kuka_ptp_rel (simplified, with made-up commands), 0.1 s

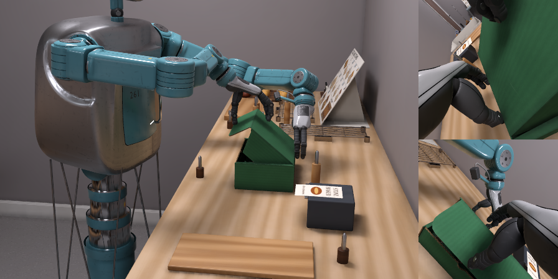R joints 92 5 -90 106 41 -83 80, 452 107 173, 12 5 -99, 91 39 13, 85, tips 15 -3 124, 21 96 125, 4 97 125. L joints 68 29 -54 64 86 -71 -51, 588 160 74, 0 0 -100, -28 96 0, 68, tips 15 -6 125, 21 -88 125, 4 -89 125. Torso joints 316. Base. Camera 958 -1477 593, -36 89 -28, 93 38 0

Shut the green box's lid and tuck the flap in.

R: PTP_REL {A1 -0.81, A2 0.29, A3 -1.13, A4 1.36, A5 -2.31, A6 -0.23, A7 1.36}
R: GRIP(84.5)
L: GRIP(68.5)
